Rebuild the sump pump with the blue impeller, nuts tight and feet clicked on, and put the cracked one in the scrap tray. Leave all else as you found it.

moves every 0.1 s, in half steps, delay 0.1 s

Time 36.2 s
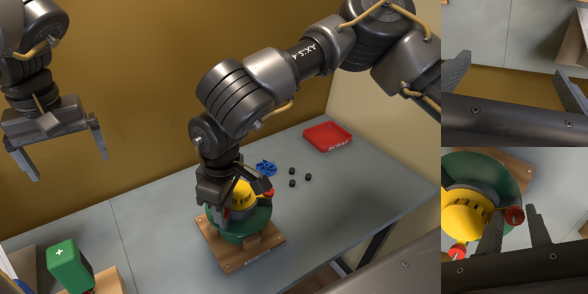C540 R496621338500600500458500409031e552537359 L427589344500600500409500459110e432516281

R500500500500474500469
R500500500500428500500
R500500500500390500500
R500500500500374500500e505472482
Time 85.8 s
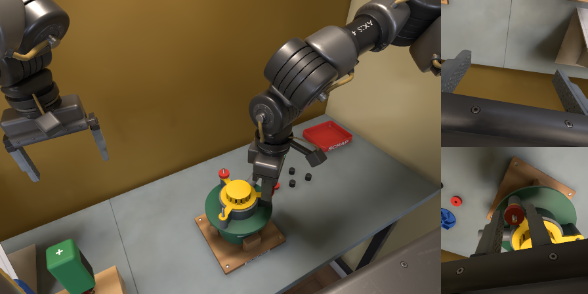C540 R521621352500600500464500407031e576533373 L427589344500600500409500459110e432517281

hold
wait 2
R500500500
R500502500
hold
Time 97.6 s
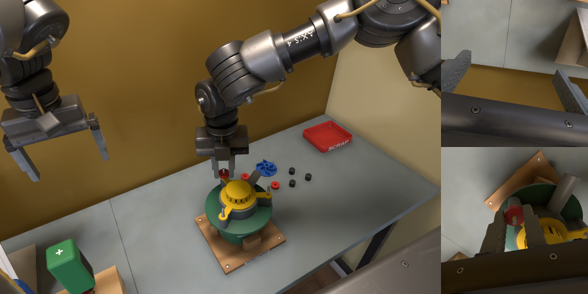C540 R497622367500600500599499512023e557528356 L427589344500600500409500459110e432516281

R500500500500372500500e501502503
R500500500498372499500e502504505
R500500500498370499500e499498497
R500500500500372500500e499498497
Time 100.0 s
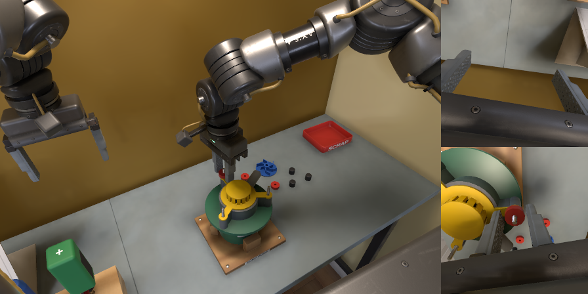C540 R497622367500600500448500585031e558532361 L427589344500600500409500459110e432516281

R500500500500628500500
R500500500500628500500e497518510
R501500498500628500500e497504501
R500498500501626498500e498502499
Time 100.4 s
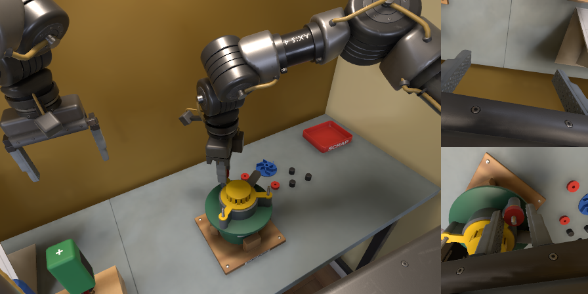C540 R497622367500600500531500595031e558537365 L427589344500600500409500459110e432516281

R500498500500628500500e497502501
R500500500500630500500e499502502
R502502501500628500500e500500500
R502500501500628500500e499498497
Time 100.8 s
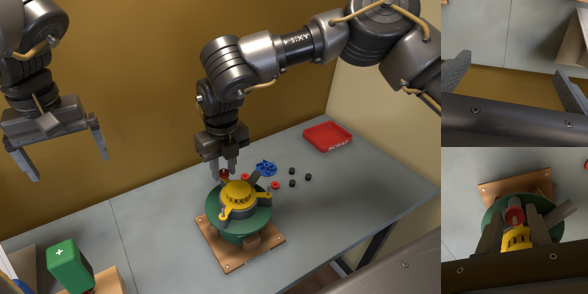C540 R496621367500600500592500538031e558537365 L427589344500600500409500459110e432516281

R501500498500626500500e500502500
R501498498500628500500e498500499
R500500500500628500500e498498499
R500500500500628500500e498498499
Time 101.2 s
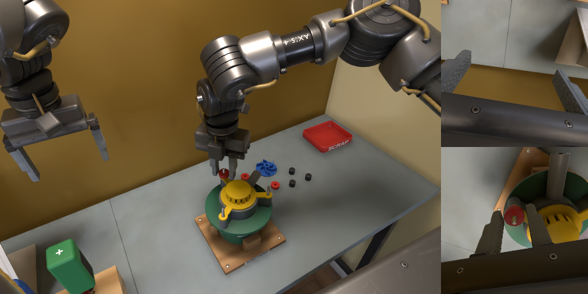C540 R497622367500600500589500454031e558538365 L427589344500600500409500459110e432517281

R500500500500628500500e498500499
R500500500500628500500e500502500
R502500501500628500500e499502502
R500500500500628500500e498500499
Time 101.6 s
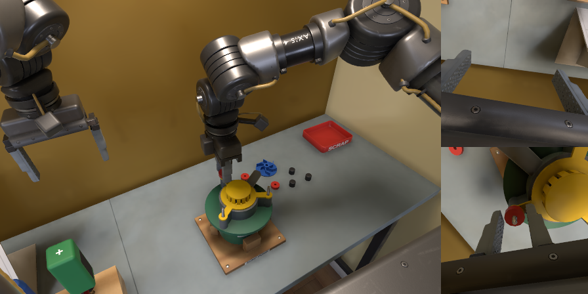C540 R496622367500600500522500403031e558537364 L427589344500600500409500459110e432517281

R500500500500628500500
R501500498500622500500e499510506
R501500498500582500500
hold
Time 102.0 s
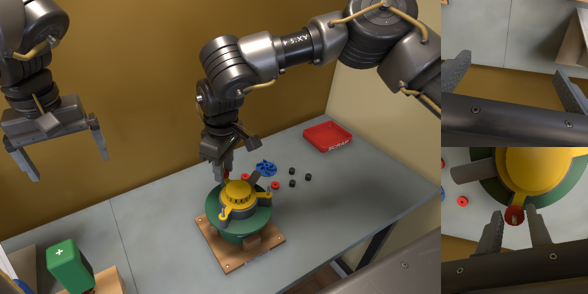C540 R496622367500600500441500420031e557539365 L427589344500600500409500459110e432517281

R500500500500506500500
hold
hold
R500500500500450500469
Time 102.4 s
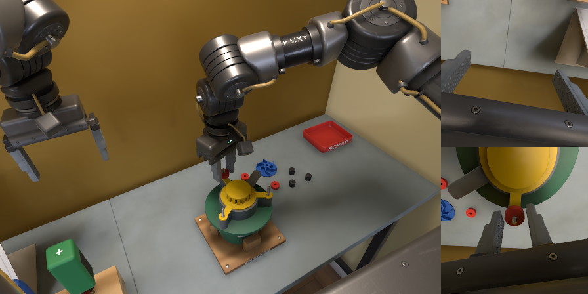C540 R497622367500600500429500430031e557539366 L427589344500600500409500459110e432516281

R500498500500402500500e502476485
R500498500500374500500
R503498499500374500500
R502498501500372500500e501470478
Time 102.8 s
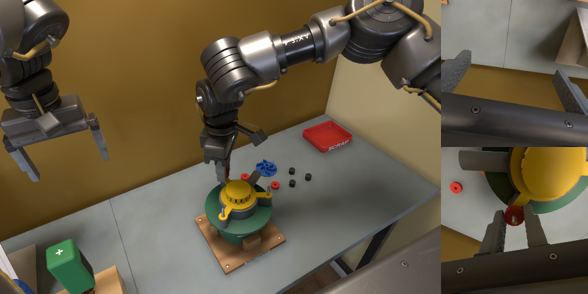C540 R496622367500600500473500404025e557536363 L427589344500600500409500459110e432516281

R502498501500372500500
R502498501500370500500
R502498501500372500500e499470474
R502498501500372500500
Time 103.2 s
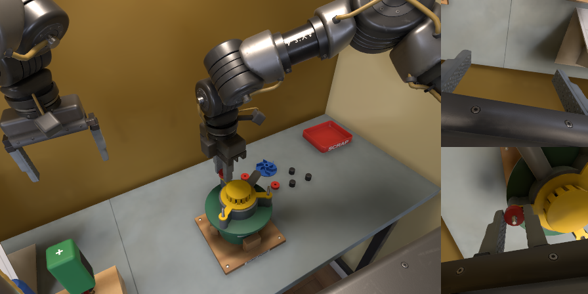C540 R496622367500600500565500424025e557531359 L427589343500600500409500459110e432517281

R502498501500372500500e498486487
R502498501500372500500e499498497
R502498501500374500500e500502500
R501498503500372500500e500502500
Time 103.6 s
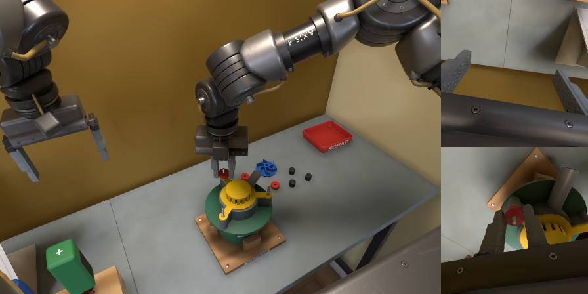C540 R497622367500600500600500501025e557527356 L427589344500600500409500459110e432516281

R499498502500372500500e498500499
R499498502500374500500e498498499
R499498502500372500500e500500500
R499498502500372500500e500500500
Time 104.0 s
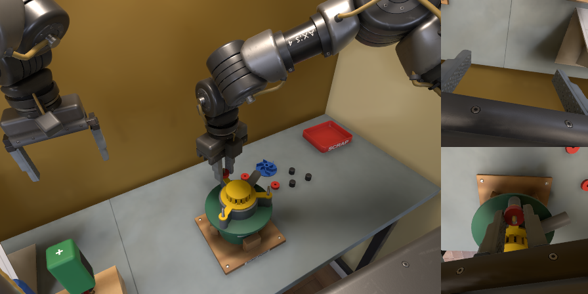C540 R497622367500600500564500577025e557528356 L427589344500600500409500459110e432516281

R499498502500372500500e500498496
R500498500500372500500e499498497
R500498500500372500500e501498498
R500498500500372500500e500498500
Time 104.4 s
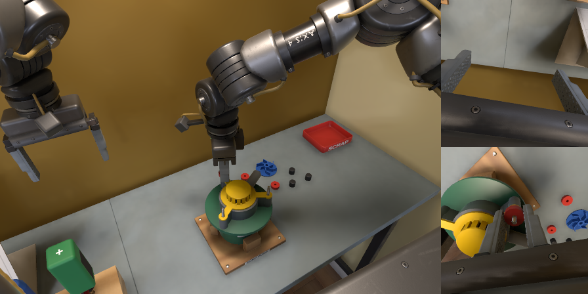C540 R497622367500600500482500598025e557527356 L427589344500600500409500459110e432517281

R500498500500372500500e500500500
R500498500500372500500e501498498
R500498500500374500500e501498498
R500498500500372500500
